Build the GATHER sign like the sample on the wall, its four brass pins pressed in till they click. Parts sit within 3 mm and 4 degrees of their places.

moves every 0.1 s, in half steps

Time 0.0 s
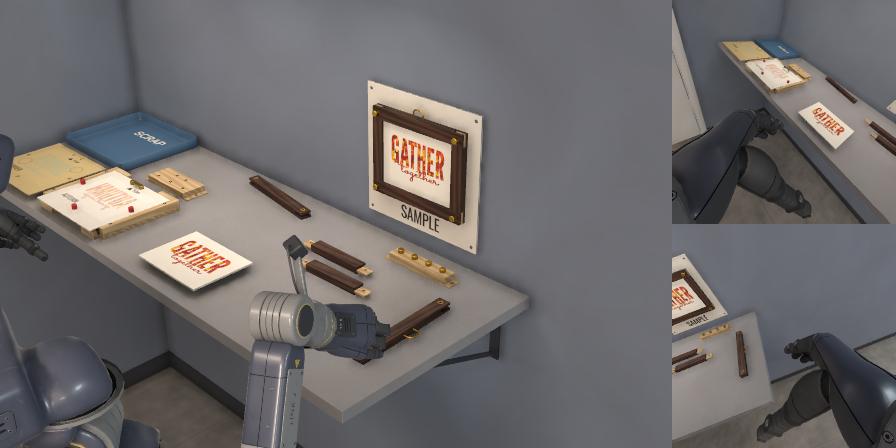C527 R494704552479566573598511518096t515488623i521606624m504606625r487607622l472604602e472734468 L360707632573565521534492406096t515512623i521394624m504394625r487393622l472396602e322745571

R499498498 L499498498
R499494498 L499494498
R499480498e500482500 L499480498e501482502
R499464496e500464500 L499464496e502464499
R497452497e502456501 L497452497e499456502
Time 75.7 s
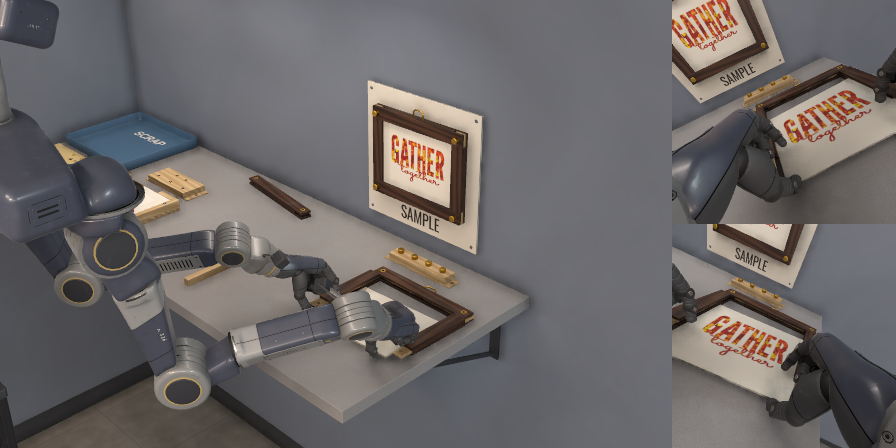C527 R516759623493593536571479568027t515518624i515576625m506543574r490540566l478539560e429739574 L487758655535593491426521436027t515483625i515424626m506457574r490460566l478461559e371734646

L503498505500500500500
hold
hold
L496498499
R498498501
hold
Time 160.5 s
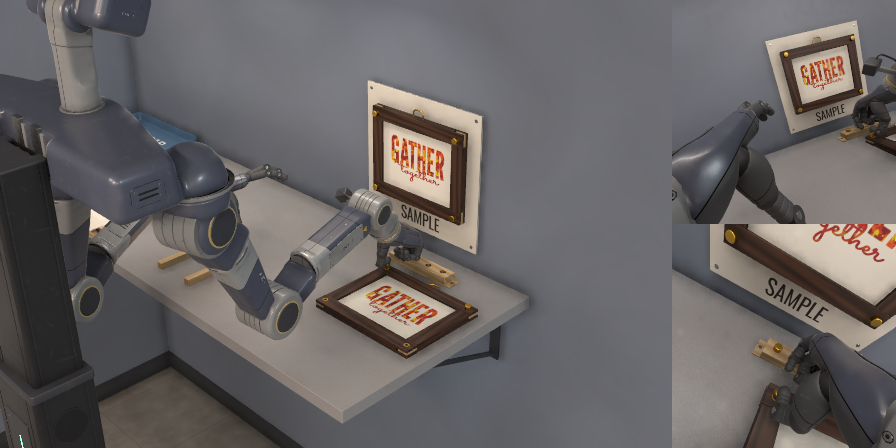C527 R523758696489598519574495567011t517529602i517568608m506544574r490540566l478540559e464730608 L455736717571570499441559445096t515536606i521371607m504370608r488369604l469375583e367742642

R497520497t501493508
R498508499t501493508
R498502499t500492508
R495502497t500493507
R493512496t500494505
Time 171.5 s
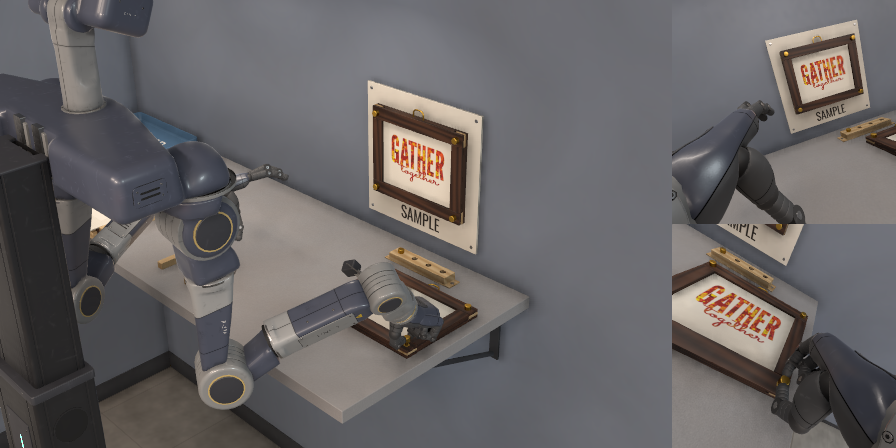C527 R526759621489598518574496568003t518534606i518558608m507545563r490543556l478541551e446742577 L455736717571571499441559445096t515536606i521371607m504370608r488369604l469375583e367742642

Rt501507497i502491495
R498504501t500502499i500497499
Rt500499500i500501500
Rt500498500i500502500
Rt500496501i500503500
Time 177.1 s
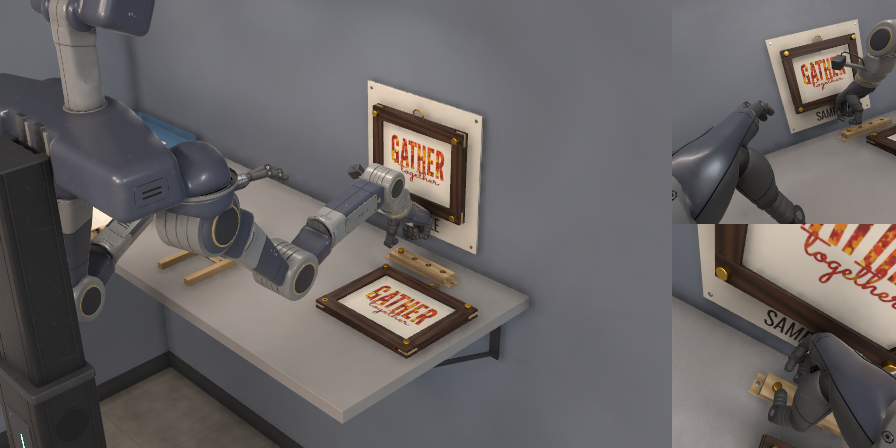C527 R528754709486598515573500568014t517526606i517568608m507543574r490540566l479540559e471718621 L455736717571571499441559445096t515536606i521371607m504370608r488369604l469375583e367742641

R503526495
R501526496
R499522496
R499516498
R499508498
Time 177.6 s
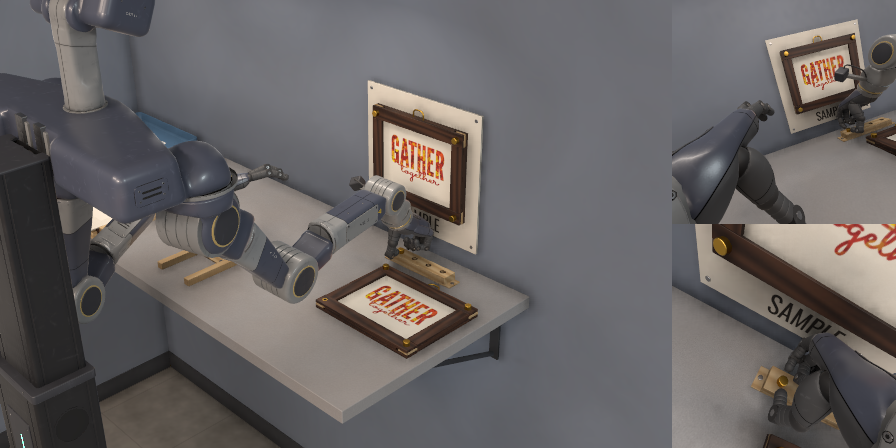C527 R529760709486598515573500568014t517526606i517568608m507543574r490540566l479540559e471718620 L455736717571571499441559445096t515536606i521371607m504370608r488369604l469375583e367742641

R499502498
hold
Rt500499500i500499500
Rt500503500i500495500
R498500499
Rt500504500i500500499
Rt500503500
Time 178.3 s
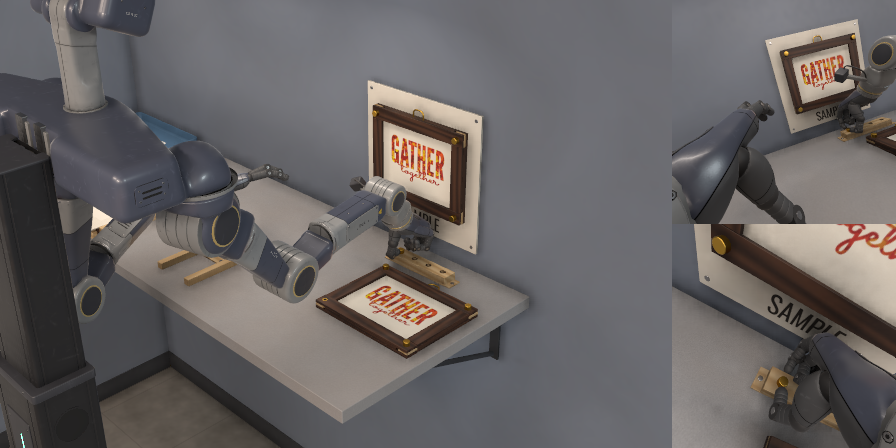C527 R529760709486598515574500568011t517529606i517566609m507543574r490540566l479540559e471718620 L455736717571571499441559445096t515536606i521371607m504370608r488369604l469375583e367742641

hold
Rt500502501
R499500498t500502500
Rt500502500
Rt500502500
Rt500502500
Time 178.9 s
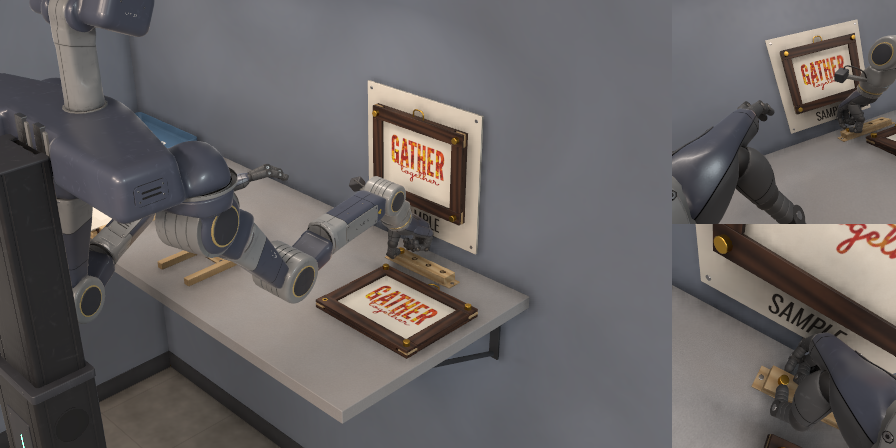C527 R529760709486598515573500568008t517532606i517567607m507543574r490540566l479540559e471718620 L455736717571571499441559445096t515536606i521371607m504370608r488369604l469375583e367742641

hold
Rt500501500
Rt500501499i500496499m500500499r500500499
Rt501505497i501493497m500500497r500500497l500500498
Rt501508496i502490496l501500497
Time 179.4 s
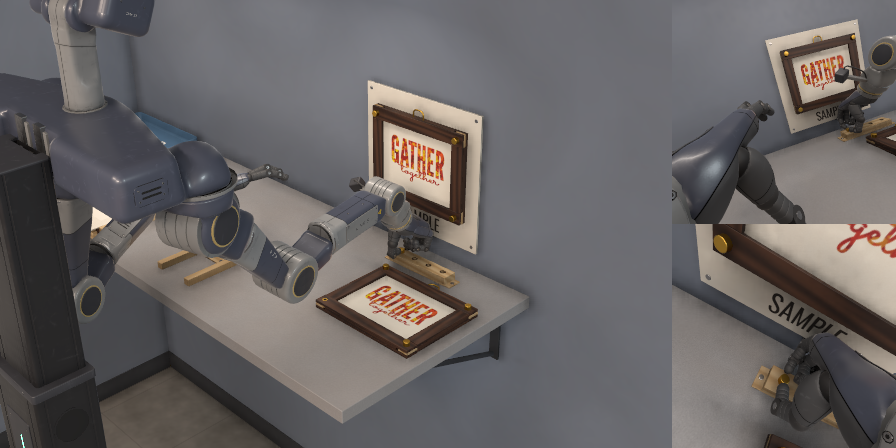C527 R529761709486598515573500568004t518534605i518563605m507543572r490540564l478540558e471718620 L455736717571571499441559445096t515536606i521371607m504370608r488369604l469375583e367742641

Ri501493497m500500497r500500497
Rt501508497i501494499m500500497r500500497l501501498
Rt501508497m500500497r500500497l500500498
Rt501509496i501494498m500500497r500500497l500500498
Rt501510496i501493498m500500497r500500497l500500498
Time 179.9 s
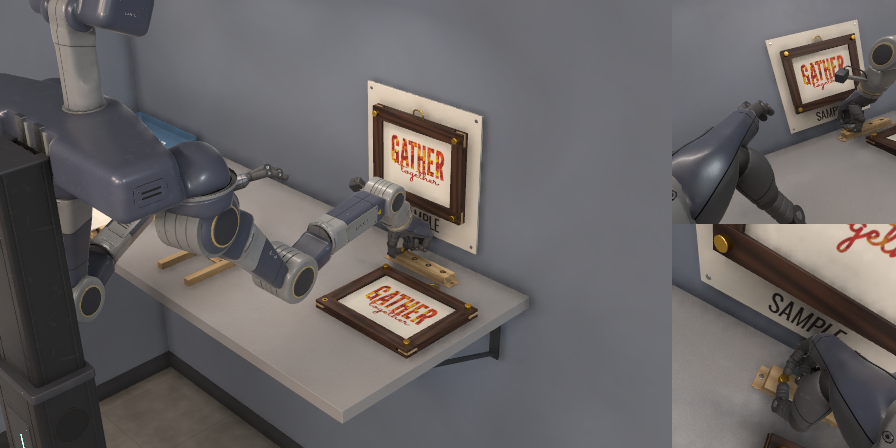C527 R528761708486598515573500568001t518535605i518560606m507543568r490540560l479540554e470718620 L455736717571571499441559445096t515536606i521371607m504370608r488369604l469375583e367742641

Rt501510495m500500497l500501498
Rm500500497r500501497l500501498
R500496500i501493497l500501498
R500488500m500501498
R500478500
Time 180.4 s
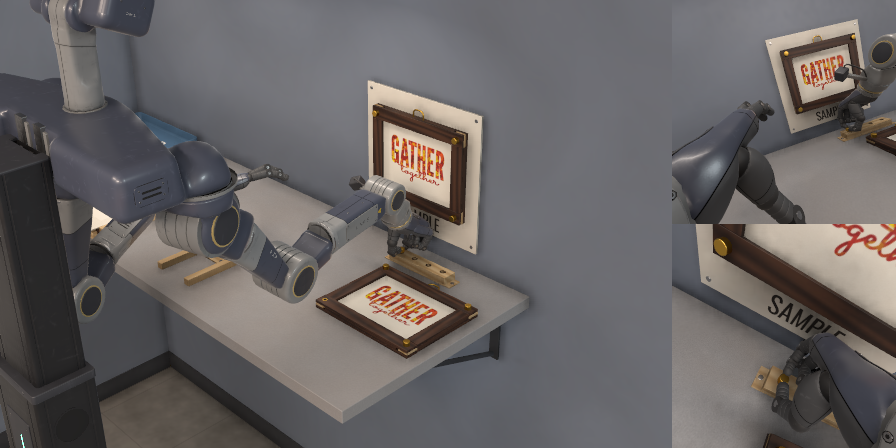C527 R528759708486598515573500568001t518535606i518560606m507544564r490541557l478541552e471718620 L455736717571571499441559445096t515536606i521371607m504370608r488369604l469375583e367742641

R499470498r499501499l500501499
R493458489
R481448476t501511494i502492496m500501499
R461452455r500502499
R444468432
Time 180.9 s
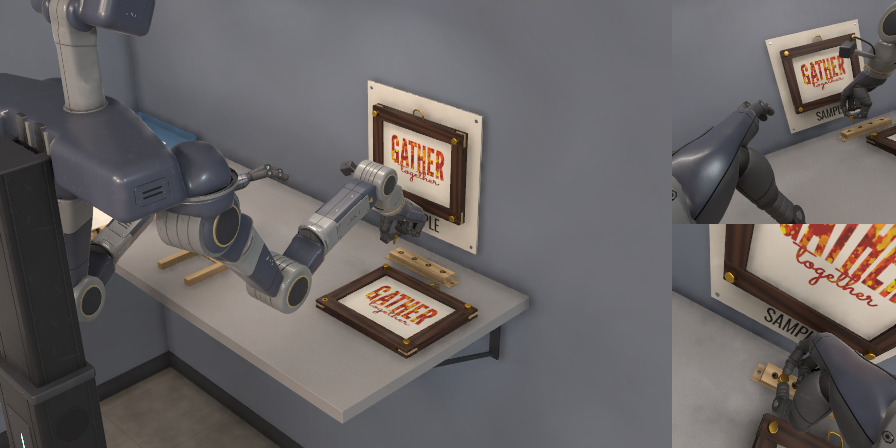C527 R523748702486598516574499568002t518536606i519560607m507545563r490543556l478542551e468722617 L455736717571571499441559445096t515536606i521371607m504370608r488369604l469375583e367742641

R435482420502500499500
R432488417
R432494417500500500500
R432502417500500500500
R432508417500498500500
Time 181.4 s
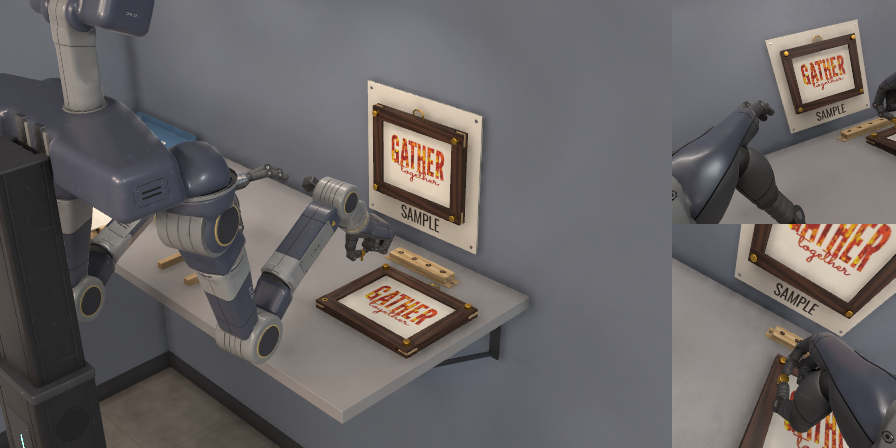C527 R505746679488598517574497567002t517536606i519560607m507545563r490543556l478542551e455736599 L455736717571571499441559445096t515536606i521371607m504370608r488369604l469375583e367742641

R433512419500498500500
R433516419499500498500
R433520419
R449520441500498500500
R473518478
